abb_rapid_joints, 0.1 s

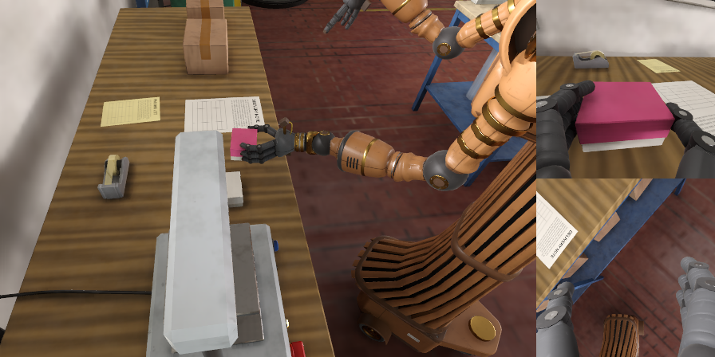R joints 34 7 90 16 -101 93, 684 -244 265, 38 16 -91, 4 -99 -16, 126, tips 0 -75 145, 23 74 147, 0 74 147, -23 74 147. L joints 3 -4 73 -103 -30 -166, 649 311 96, 87 47 -13, 48 -88 0, 97, tips 0 58 145, 23 -45 147, 0 -57 146, -23 -57 146. Torso joints 930. Camera 163 910 807, 37 -54 -76, -80 -60 4
T_ROB_R: MoveAbsJ [33.8,6.5,90.0,16.0,-101.0,93.5], vmax, fine, tool0;
T_ROB_R: g_MoveTo 126.1;
T_ROB_R: Set_thumb [0.0,-75.3,145.1];
T_ROB_R: Set_index [23.0,73.6,146.7];
T_ROB_R: Set_middle [0.0,73.6,146.7];
T_ROB_R: Set_ring [-23.0,73.6,146.7];
T_ROB_L: MoveAbsJ [3.2,-4.2,73.1,-103.0,-30.0,-165.6], vmax, fine, tool0;
T_ROB_L: g_MoveTo 96.9;
T_ROB_L: Set_thumb [0.0,57.5,145.4];
T_ROB_L: Set_index [23.0,-45.3,146.8];
T_ROB_L: Set_middle [0.0,-57.1,146.4];
T_ROB_L: Set_ring [-23.0,-56.7,146.4];
Set_torso [930.1];

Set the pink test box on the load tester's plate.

T_ROB_L: MoveAbsJ [-3.1,-1.6,82.7,-99.2,-30.2,-167.4], vmax, fine, tool0;
T_ROB_L: g_MoveTo 81.8;
T_ROB_L: Set_thumb [0.0,45.9,146.4];
T_ROB_L: Set_index [23.0,-45.3,146.7];
T_ROB_L: Set_middle [0.0,-43.8,146.9];
T_ROB_L: Set_ring [-23.0,-43.2,147.5];
